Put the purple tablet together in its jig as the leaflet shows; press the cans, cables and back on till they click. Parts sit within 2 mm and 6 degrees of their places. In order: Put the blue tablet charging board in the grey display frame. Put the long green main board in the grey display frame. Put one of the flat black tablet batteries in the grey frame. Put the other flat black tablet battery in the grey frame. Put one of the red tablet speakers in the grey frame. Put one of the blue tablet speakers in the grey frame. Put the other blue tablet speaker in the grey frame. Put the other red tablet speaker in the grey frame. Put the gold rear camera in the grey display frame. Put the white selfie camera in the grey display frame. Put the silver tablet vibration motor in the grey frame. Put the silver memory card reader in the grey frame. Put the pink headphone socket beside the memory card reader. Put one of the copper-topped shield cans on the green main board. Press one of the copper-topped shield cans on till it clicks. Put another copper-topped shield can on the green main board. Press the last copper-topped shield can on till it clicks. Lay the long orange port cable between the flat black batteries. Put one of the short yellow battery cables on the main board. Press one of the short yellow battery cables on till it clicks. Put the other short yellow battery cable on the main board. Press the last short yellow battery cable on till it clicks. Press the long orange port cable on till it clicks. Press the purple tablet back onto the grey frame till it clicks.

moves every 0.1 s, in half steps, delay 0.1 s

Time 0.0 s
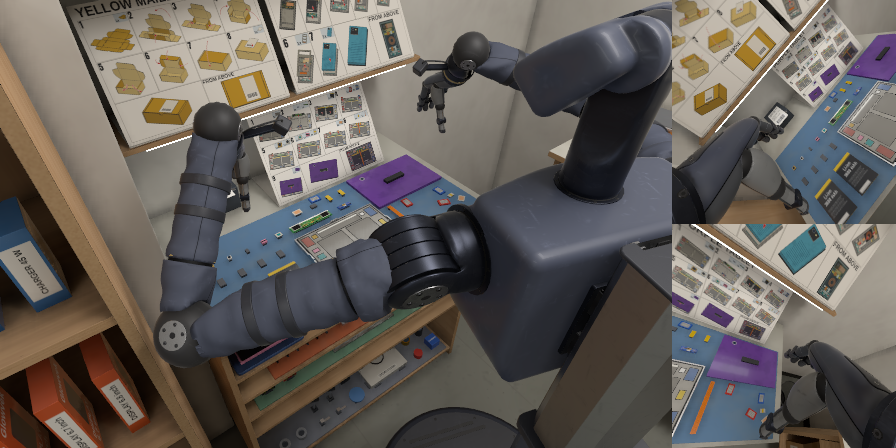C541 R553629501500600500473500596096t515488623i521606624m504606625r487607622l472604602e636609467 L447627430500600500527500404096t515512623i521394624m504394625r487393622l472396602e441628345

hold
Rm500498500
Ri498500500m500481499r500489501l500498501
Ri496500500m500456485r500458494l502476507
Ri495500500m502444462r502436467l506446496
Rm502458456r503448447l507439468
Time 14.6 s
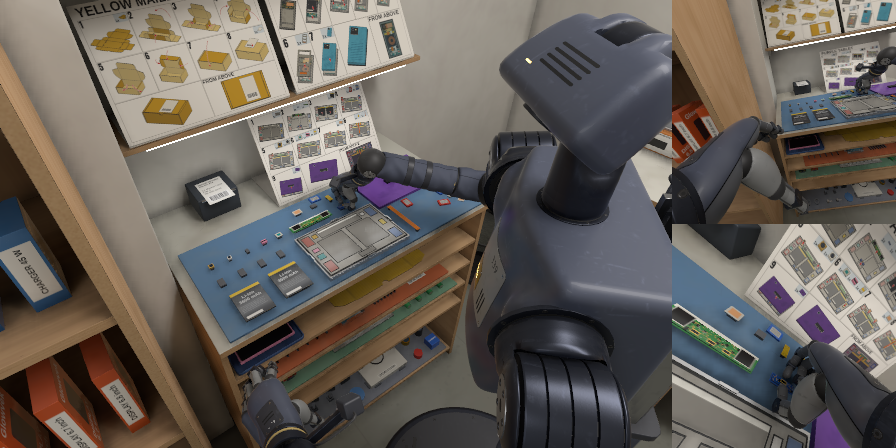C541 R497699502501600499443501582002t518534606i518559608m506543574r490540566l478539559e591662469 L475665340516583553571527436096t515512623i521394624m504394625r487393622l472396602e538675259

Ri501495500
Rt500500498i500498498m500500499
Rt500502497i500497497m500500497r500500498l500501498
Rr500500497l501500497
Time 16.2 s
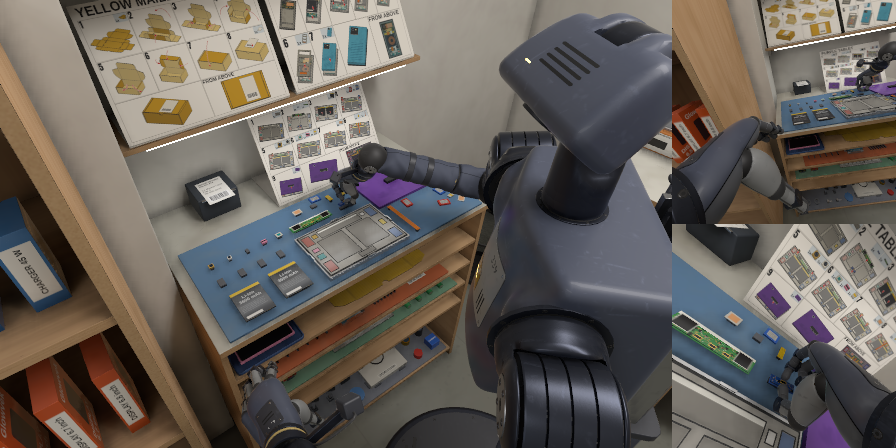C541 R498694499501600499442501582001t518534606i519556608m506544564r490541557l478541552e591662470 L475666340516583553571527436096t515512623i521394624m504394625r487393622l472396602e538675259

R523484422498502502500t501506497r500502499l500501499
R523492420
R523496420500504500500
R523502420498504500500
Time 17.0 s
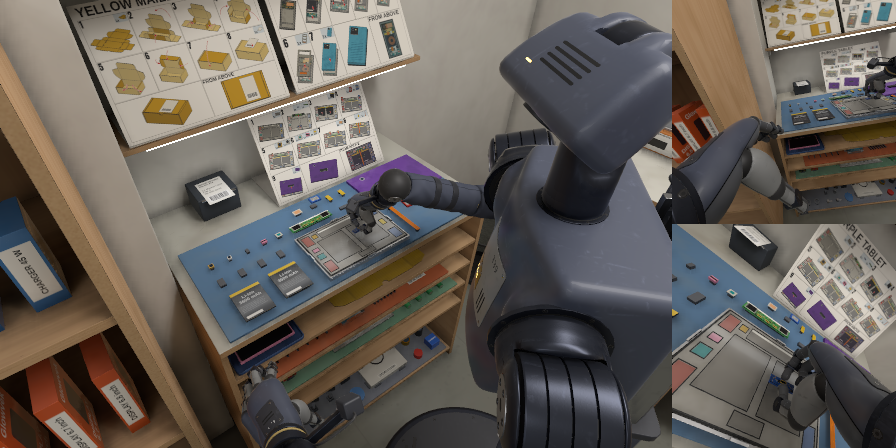C541 R508691466498600498446500584001t518534606i519556608m506545563r490543556l478542551e598668459 L475665340516583553571527436096t515512623i521394624m504394625r487393622l472396602e539674259

R514512447
R508510465
R505506482
hold
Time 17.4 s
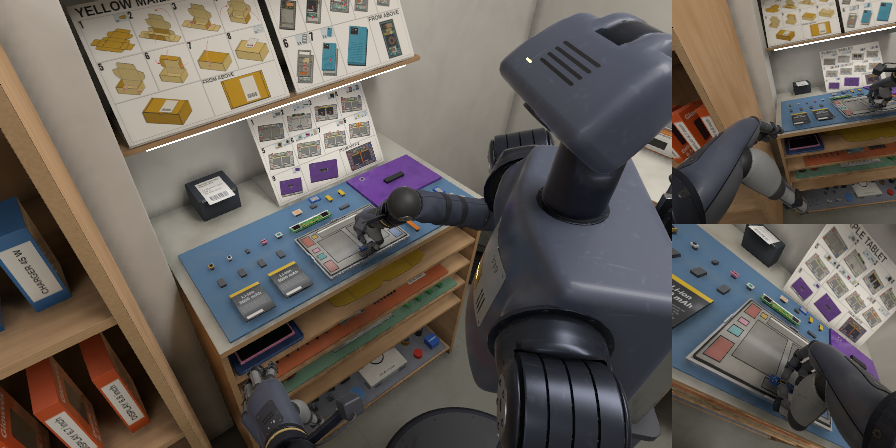C541 R511694454498600498447501585001t518534606i519556608m506545563r490543556l478542551e600671454 L475665340516583553571527436096t515512623i521394624m504394625r487393622l472396602e539674259

hold
R500500500
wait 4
R500506500500504502500
R500514500
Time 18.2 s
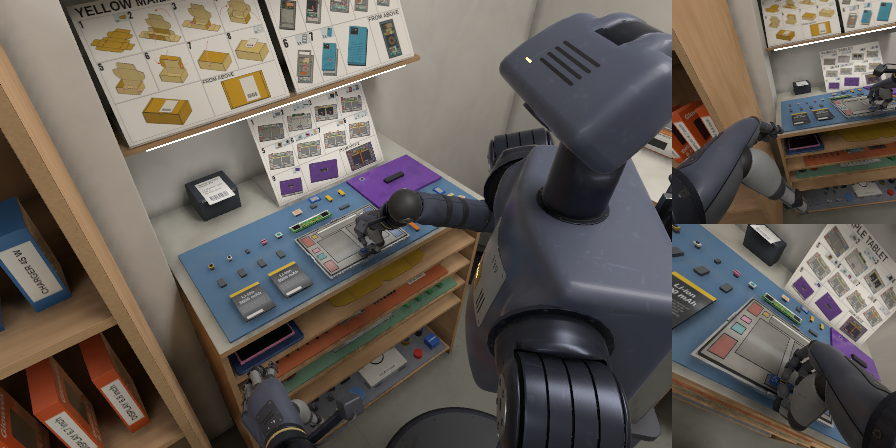C541 R512694453498600497447501585001t518534606i519556608m506545563r490543556l478542551e600672453 L475666340516583553571527436096t515512623i521394624m504394625r487393622l472396602e539674259

R500514500500502500500
R500510500
R500508500
R500506500t501504498i500496497
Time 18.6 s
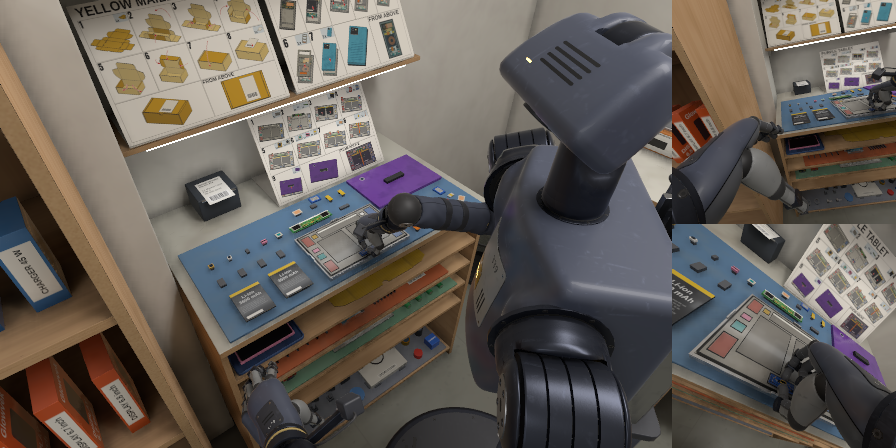C541 R512697453497600497449501586001t518534606i519556608m506545563r490543556l478542551e601672452 L475666340516583553571527436096t515512623i521394624m504394625r487393622l472396602e539674259

Rt500501499i500499499
Rt500499500i500501500 L500500500
Rt500497500i500502500
Rt500496501i500503501
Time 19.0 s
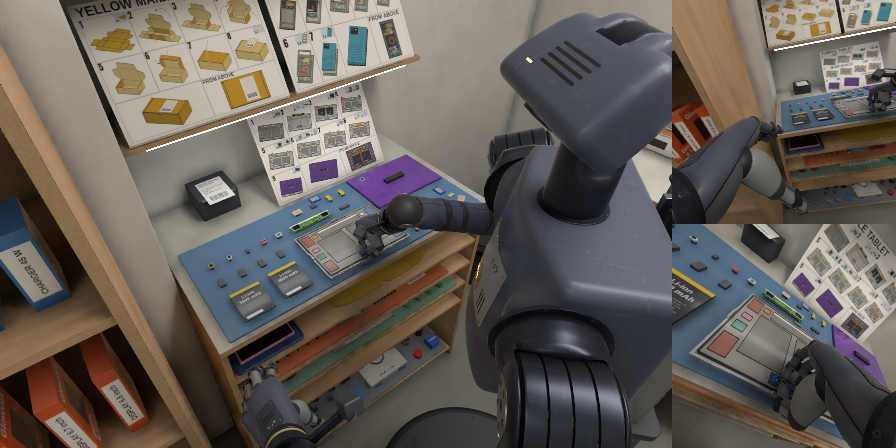C541 R512697453497600497449501586001t518534606i519556608m506545563r490543556l478542551e601672452 L475665340516583553571527436096t515512623i521394624m504394625r487393622l472396602e539674259

Rt500497501i500503501
Rt500497501
hold
Rt500497501i500501500
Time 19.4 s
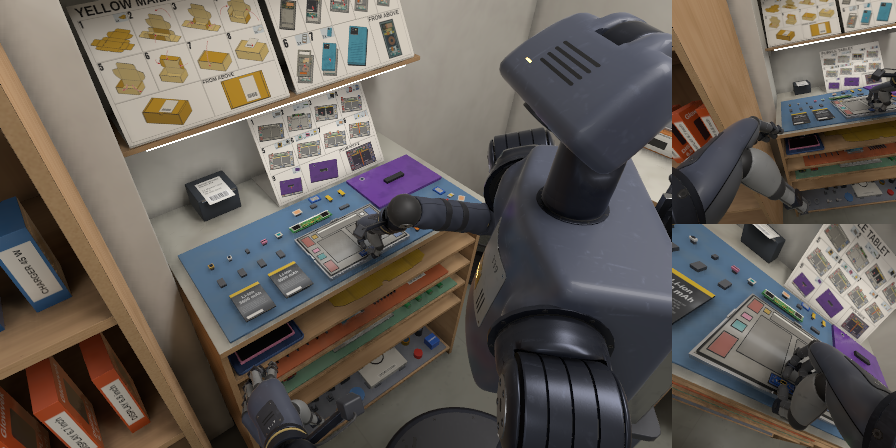C541 R511697453497600497449501586004t518532605i519559608m506545563r490543556l478542551e601672452 L475665340516583553571527436096t515512623i521394624m504394625r487393622l472396602e539674259

Rt500497502
Rt500496502
hold
R502496500t500496503
R502488500t500497502
R500480500t500497502
R500478500t500502500i500501500m500499504r500498504l500498503
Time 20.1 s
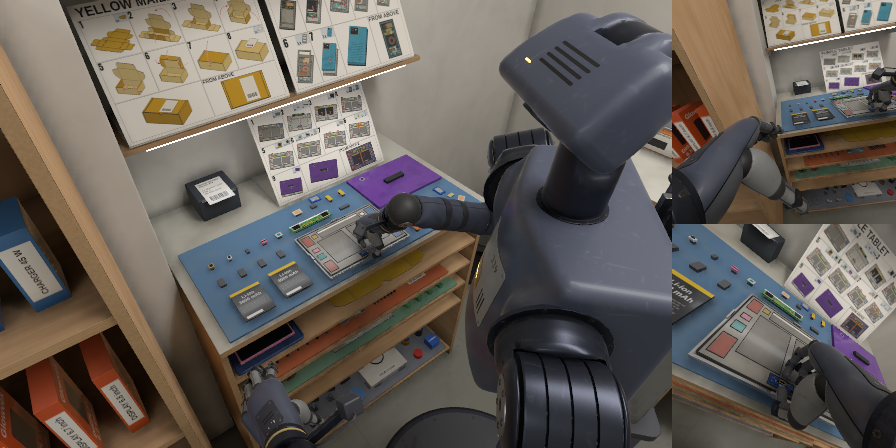C541 R512695453497600497449501586008t518529607i519560608m506545563r490543556l478542551e600672452 L475666340516583553571527436096t515512623i521394624m504394625r487393622l472396602e539674259

R500488500t500504499i499501500m500500506r500499504l500499503
R500496500m500500506r500498507l501498506
Rm500500506r500500504l501499502
Rm500500502r500500504l501498503
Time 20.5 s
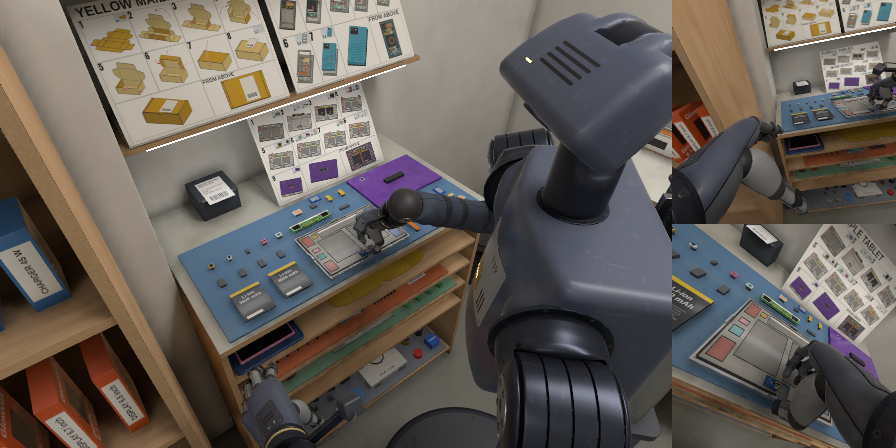C541 R512693453497600497449501586005t518532607i518561608m506544569r490541561l478540555e600672453 L475665340516583553571527436096t515512623i521394624m504394625r487393622l472396602e539674259

Rm500500502r500500502l501499503
Rm500500502r500500502e498518472
Rr500500502l500500502e496534438
Rm500500502r500499501e493538424
